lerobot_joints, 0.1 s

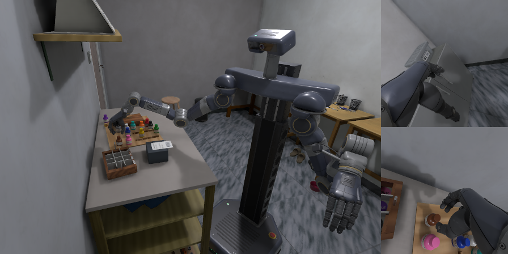R joints 60 59 -28 59 19 -77 11, 515 -645 97, 0 0 -100, 70 -71 -1, 32, tips 15 23 124, 24 71 125, 7 70 125, -10 40 66, -21 39 60. L joints 99 37 -42 129 56 -99 -5, 341 419 172, 20 4 -98, -96 -17 -20, 96, tips 15 12 123, 21 -106 124, 4 -106 125, -13 -107 122, -28 -104 102. Torso joints 520. Base. Camera 975 439 680, -63 -64 -44, -72 69 3
{"right_j1.pos": 60.2, "right_j2.pos": 59.4, "right_j3.pos": -28.3, "right_j4.pos": 59.1, "right_j5.pos": 19.3, "right_j6.pos": -76.8, "right_j7.pos": 10.9, "right_grip.pos": 34, "right_thumb_x.pos": 14.7, "right_thumb_y.pos": 23.3, "right_thumb_z.pos": 124.4, "right_index_x.pos": 23.9, "right_index_y.pos": 70.9, "right_index_z.pos": 124.9, "right_middle_x.pos": 6.8, "right_middle_y.pos": 70.4, "right_middle_z.pos": 124.9, "right_ring_x.pos": -9.9, "right_ring_y.pos": 40.2, "right_ring_z.pos": 66.2, "right_little_x.pos": -21.1, "right_little_y.pos": 38.8, "right_little_z.pos": 59.6, "left_j1.pos": 99.2, "left_j2.pos": 36.8, "left_j3.pos": -42.2, "left_j4.pos": 128.6, "left_j5.pos": 55.9, "left_j6.pos": -99.3, "left_j7.pos": -4.9, "left_grip.pos": 100, "left_thumb_x.pos": 15.0, "left_thumb_y.pos": 12.0, "left_thumb_z.pos": 123.1, "left_index_x.pos": 21.1, "left_index_y.pos": -105.7, "left_index_z.pos": 124.2, "left_middle_x.pos": 4.0, "left_middle_y.pos": -106.2, "left_middle_z.pos": 125.3, "left_ring_x.pos": -12.5, "left_ring_y.pos": -106.9, "left_ring_z.pos": 121.5, "left_little_x.pos": -28.1, "left_little_y.pos": -104.4, "left_little_z.pos": 102.2, "t1.pos": 519.8, "forward.pos": 0.0, "left.pos": 0.0, "turn_left.pos": 0.0}

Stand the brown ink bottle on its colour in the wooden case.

{"right_j1.pos": 60.2, "right_j2.pos": 59.1, "right_j3.pos": -28.2, "right_j4.pos": 59.1, "right_j5.pos": 19.4, "right_j6.pos": -76.3, "right_j7.pos": 10.6, "right_grip.pos": 34, "right_thumb_x.pos": 14.9, "right_thumb_y.pos": 23.3, "right_thumb_z.pos": 124.4, "right_index_x.pos": 23.8, "right_index_y.pos": 70.9, "right_index_z.pos": 124.9, "right_middle_x.pos": 6.8, "right_middle_y.pos": 70.5, "right_middle_z.pos": 124.9, "right_ring_x.pos": -9.9, "right_ring_y.pos": 40.2, "right_ring_z.pos": 65.4, "right_little_x.pos": -21.2, "right_little_y.pos": 39.3, "right_little_z.pos": 59.3, "left_j1.pos": 99.2, "left_j2.pos": 36.8, "left_j3.pos": -42.2, "left_j4.pos": 128.6, "left_j5.pos": 55.9, "left_j6.pos": -99.3, "left_j7.pos": -4.8, "left_grip.pos": 100, "left_thumb_x.pos": 15.0, "left_thumb_y.pos": 12.0, "left_thumb_z.pos": 123.1, "left_index_x.pos": 21.1, "left_index_y.pos": -105.7, "left_index_z.pos": 124.2, "left_middle_x.pos": 4.0, "left_middle_y.pos": -106.2, "left_middle_z.pos": 125.3, "left_ring_x.pos": -12.5, "left_ring_y.pos": -106.9, "left_ring_z.pos": 121.5, "left_little_x.pos": -28.1, "left_little_y.pos": -104.4, "left_little_z.pos": 102.2, "t1.pos": 519.8, "forward.pos": 0.0, "left.pos": -0.2, "turn_left.pos": 0.0}
